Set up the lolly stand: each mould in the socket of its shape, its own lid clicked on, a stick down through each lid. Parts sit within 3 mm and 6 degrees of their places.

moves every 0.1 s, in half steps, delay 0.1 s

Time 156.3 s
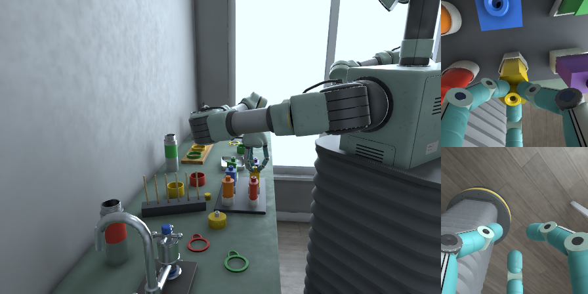C518 R615586554500600499599500517031t500476647i520512646m480512646e684512554 L529610518501600500474500597012t500512646i513492646m487491646e489555460

L501494496t500504500i503498500m497498500
L501476496t500505500i504498500m496498500
L494454493t500506500i503498500
L465440481500496500500t500503500i501500500m500501500
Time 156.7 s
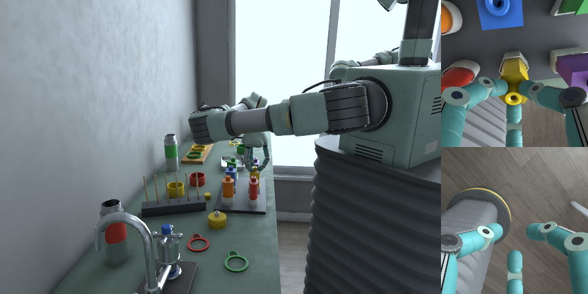C518 R615586554500600499599500517031t500476647i520512646m480512646e684512554 L529609518501600500474501597019t500516646i516491646m484490646e489554460

L432440465500492500500t500502501i500500501m501501501
L403450450500488500500m501501501
L389458444500486500500
L382464442500486500500
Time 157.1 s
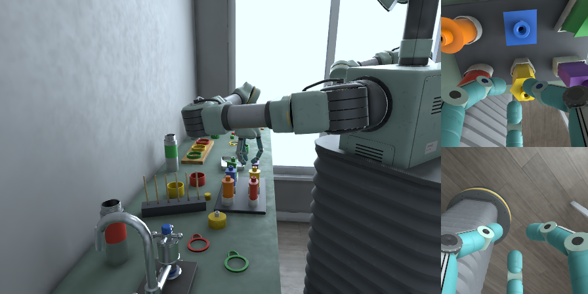C518 R615586554500600499599500517031t500476647i520512646m480512646e684512554 L520600514501600500470500596023t500519646i517490646m483490647e484547453

L382468442500486500500
L382470442500486500500m499500500
L384472441498486501500
L386476443499486502500
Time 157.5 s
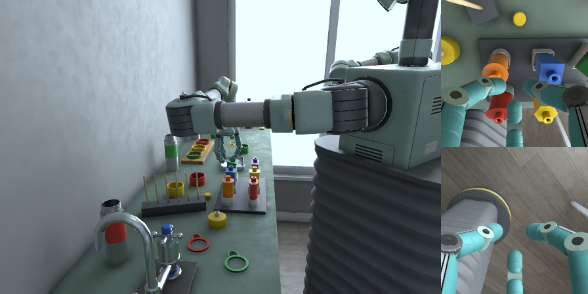C518 R615586554500600499599500517031t500476647i520512646m480512646e684512554 L500594504501600500463500593023t500520647i517490647m483490647e477542438

L391480445499486502500
L412492454500488500500
L435500466500492500500
L464504481
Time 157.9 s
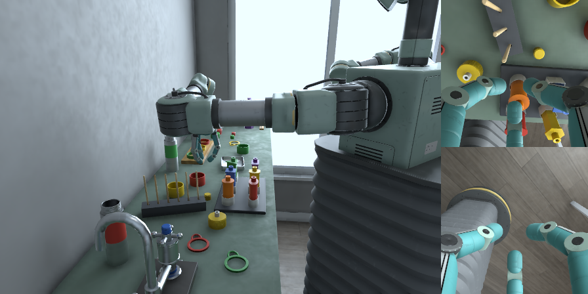C518 R615586554500600499599500517031t500476647i520512646m480512646e684512554 L481591495501600499455501589023t500520647i517490647m482490647e474538425

hold
hold
hold
hold
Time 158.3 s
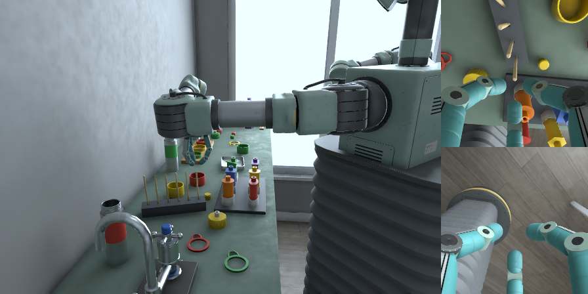C518 R615586554500600499599500517031t500476647i520512646m480512646e684512554 L476592493501600499454501589023t500520647i517490647m482490647e474538423

L501514498504498499500t500499500i499501500m502501500
L501532498505498496500t500496498i495503497m506503497e502534491
L501550496505498496500t500499500i499500500m501500500
L501554498t500497499i496502498m504502498
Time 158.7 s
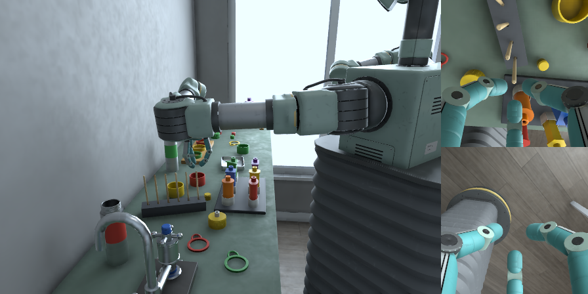C518 R615586554500600499599500517031t500476647i520512646m480512646e684512554 L476595493502600501453500588018t500517646i515492646m485492646e474540422

L501548498t500499501i500500501m501501501
L502536499502500499500t500496501i498502501m503502501
L504520499i498501501
Lt500495500i497502500m504502500
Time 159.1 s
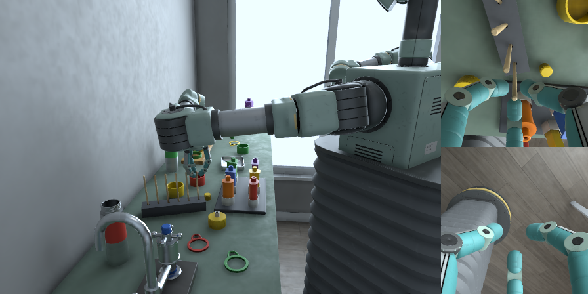C518 R615586554500600499599500517031t500476647i520512646m480512646e684512554 L476604493502600502453499588014t500515647i513492646m487493647e474546421

Lt500494500i496502500m505503500
L501498498t500494500i496502500m505503500
Lt500495500i496502500m505503500
Li496502500m505503500
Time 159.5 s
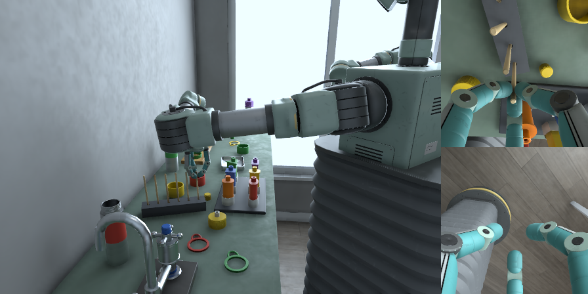C518 R615586554500600499599500517031t500476647i520512646m480512646e684512554 L477604493503600503453499588004t500509647i510494647m492495647e474547421

Lt500497498i496502498m505503497
Lt500494496i493504495m508504494
L501486498
L502464499
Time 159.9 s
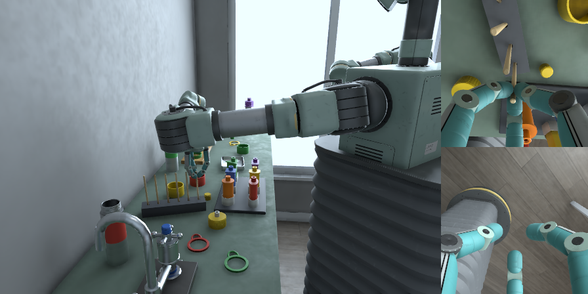C518 R615586554500600499599500517031t500476647i520512646m480512646e684512554 L476604493503600503453499588002t500508647i509495646m493496647e474547421

L502430499m507504496
L504400499
L509378504498500501500
L518370512
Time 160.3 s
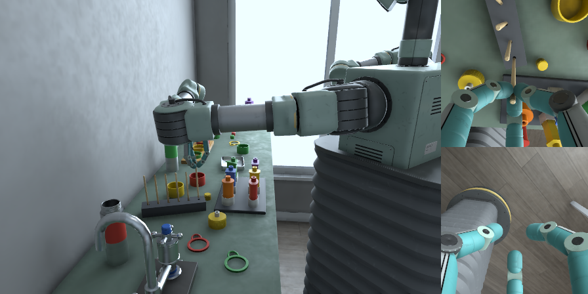C518 R615586554501600499599500517031t500476647i520512646m480512646e684512554 L476593493503600503453499588001t500507646i509495646m493496646e474542421

L537378529499500502500
L559396548499500502500
L578424565497500503500
L592452578
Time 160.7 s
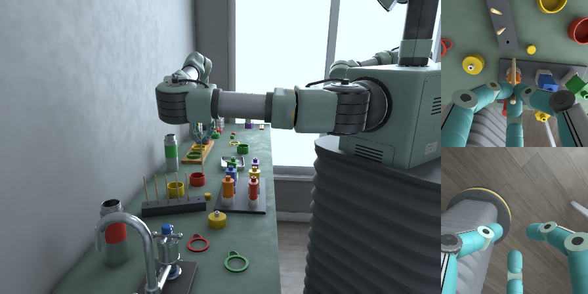C518 R615586554500600499599500517031t500476647i520512646m480512646e684512554 L483573499501600502453499588001t500507646i509495646m493496646e474531427

L600476584
L605492587498500501500
L605500587
L605504587499500502500
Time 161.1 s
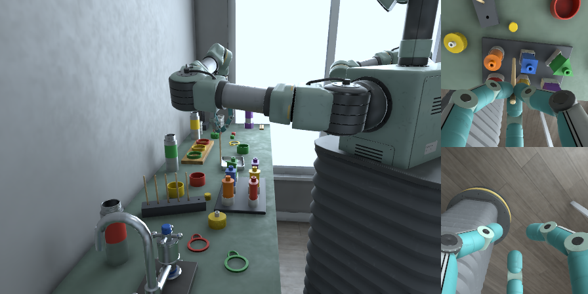C518 R615586554501600499599500517031t500476647i520512646m480512646e684512554 L499569513501600500453500588001t500507646i509495646m493496646e479527445

L605506587e560510612
L605506587e568510610
L603506585500500500500e576506608
L600510582498500501500e579506598
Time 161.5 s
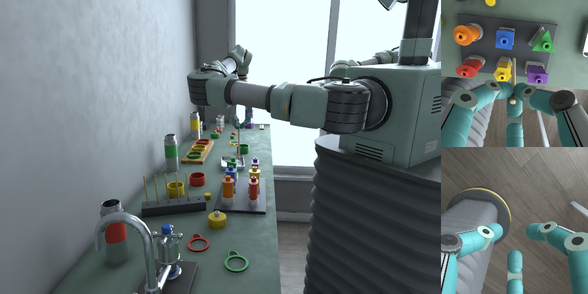C518 R615586554500600499599500517031t500476647i520512646m480512646e684512554 L517571528500600499453501588001t500507646i509495646m493496646e489527463

L586512571e576508587
L569516553501500502500
L543518534
L521512515
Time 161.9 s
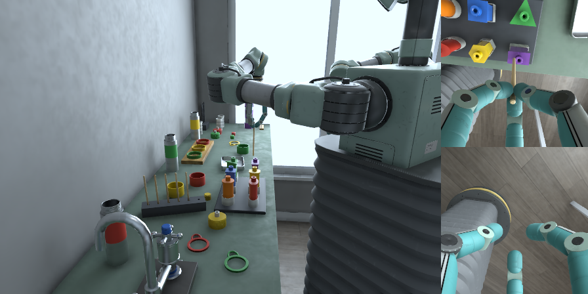C518 R615586554500600499599500517031t500476647i520512646m480512646e684512554 L531573540499600498453501588001t500507646i509495646m493496646e501528478

hold
hold
hold
hold
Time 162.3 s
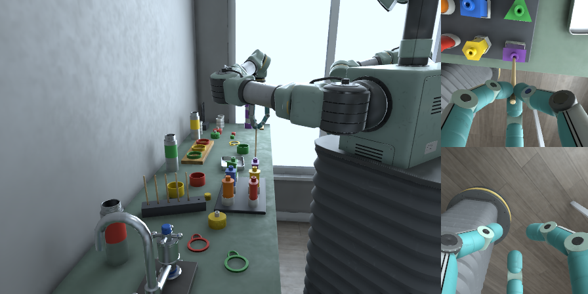C518 R615586554500600499599500517031t500476647i520512646m480512646e684512554 L533575542499600498453501588001t500507646i509495646m493496646e503529480

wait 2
L498498494
hold
L496498495
hold
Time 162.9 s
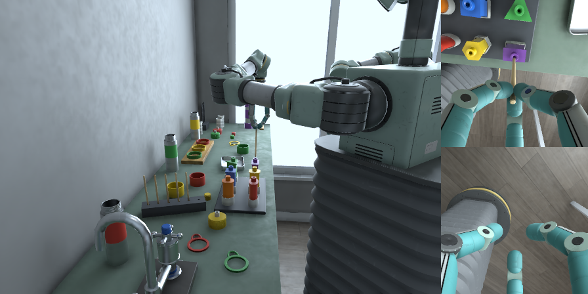C518 R615586554500600499599500517031t500476647i520512646m480512646e684512554 L533575542499600498453501588001t500507646i509495646m493496646e503529480

hold
Lt500496498m507503496
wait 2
L498500494
L498504492502500499500
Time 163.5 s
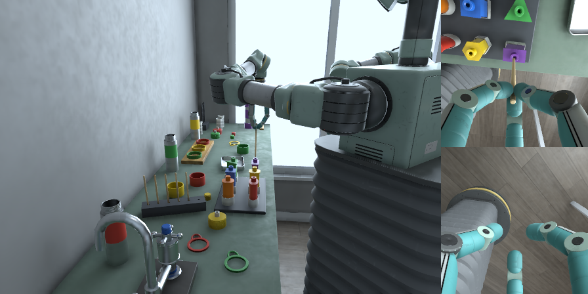C518 R615586554500600499599500517031t500476647i520512646m480512646e684512554 L533575542499600498453501588001t500508646i509495646m493496646e503529480

L498512494
L500518494
L499524496
L499532496
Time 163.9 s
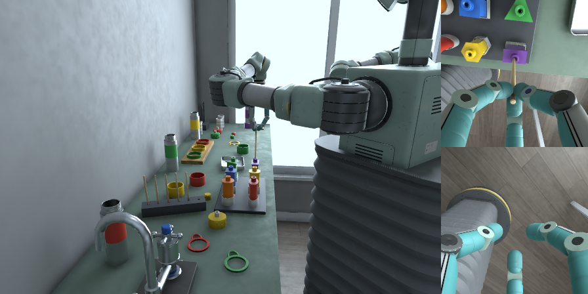C518 R615586554500600499599500517031t500476647i520512646m480512646e684512554 L533577541499600499453500588001t500508646i509495646m493496646e503531479

L499546496
L501558496
L501568496
L499572496
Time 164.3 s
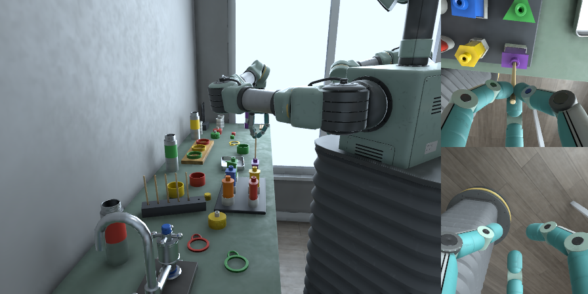C518 R615586554500600499599500517031t500476647i520512646m480512646e684512554 L533585541499600499453500588001t500508646i509495646m493496646e502536479

L499570498
L499564498
L501550498
L501538496
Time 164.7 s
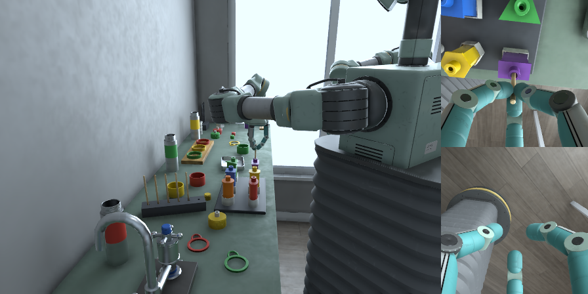C518 R615586554500600499599500517031t500476647i520512646m480512646e684512554 L533597541499600499453500588001t500508646i509495646m493496646e502544479

L499524496
L499516496
hold
hold
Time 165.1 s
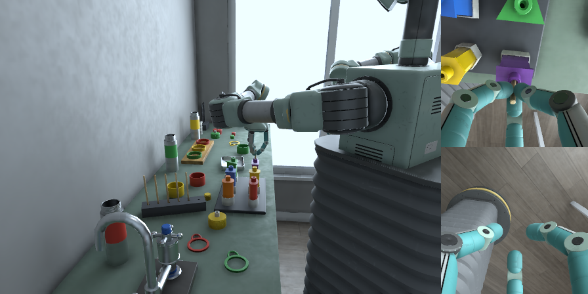C518 R615586554500600499599500517031t500476647i520512646m480512646e684512554 L533602541499600499453500588001t500508646i509495646m493496646e503548478

hold
L499502496t500498499i497502498m504501498
Lt500500501i499500500m501500500
Lt500502500i501499500m499499500
L501498496t500503500i502499500m497499500
L501474496t500504499i503498500m496498500
